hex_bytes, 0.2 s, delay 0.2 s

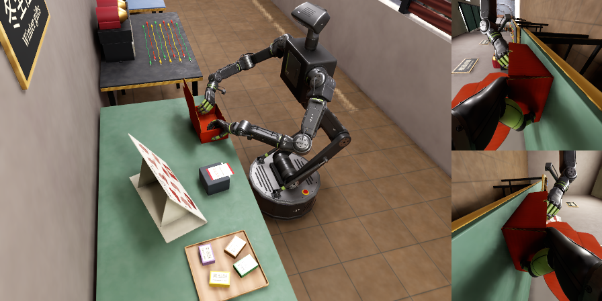R -110 1162 1572, -66 66 -36, 41 -9 -91, 9, tips 12 33 124, 21 57 124, 4 58 125, -13 56 121, -27 58 109. L -38 1160 1358, -76 65 -8, 21 12 -97, 32, tips 15 -25 123, 21 -72 125, 4 -72 125, -12 -73 122, -27 -73 110. Base. Camera 1198, 2 68 73, 100 -3 0

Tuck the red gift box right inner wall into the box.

80080080080080080094C7FE7B680780082D8028008247F97FF82B7FF80483B7F58037FE8038008008009727FC80C803800800800800800800800800800800800800800800800
